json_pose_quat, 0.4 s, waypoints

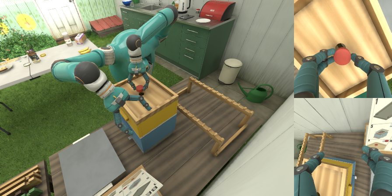R 635 -344 1129, 49 36 -79, 18 -93 -32, 95, tips 0 -57 146, 12 55 147, -12 55 146. L 407 -199 1060, 14 -11 -98, -59 -81 1, 36, tips 0 26 145, 12 -26 146, -12 -27 146. Base. Camera 912 -464 1528, -61 37 -70, 58 81 -8
{"right": {"position": [0.635, -0.344, 1.129], "rotation": [0.179, -0.946, -0.043, -0.268], "gripper": 0.095, "thumb": [0.000, -0.057, 0.146], "index": [0.012, 0.055, 0.147], "middle": [-0.012, 0.055, 0.146]}, "left": {"position": [0.407, -0.199, 1.060], "rotation": [0.030, 0.948, -0.307, 0.083], "gripper": 0.036, "thumb": [0.000, 0.026, 0.145], "index": [0.012, -0.026, 0.146], "middle": [-0.012, -0.027, 0.146]}, "base": [0.000, 0.000, 0.000]}

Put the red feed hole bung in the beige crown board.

{"right": {"thumb": [0.000, -0.057, 0.145], "index": [0.012, 0.056, 0.147], "middle": [-0.012, 0.055, 0.147]}, "left": {"position": [0.420, -0.202, 1.057], "rotation": [0.027, 0.948, -0.307, 0.078], "gripper": 0.021, "thumb": [0.000, 0.016, 0.143], "index": [0.012, -0.017, 0.145], "middle": [-0.012, -0.019, 0.144]}}
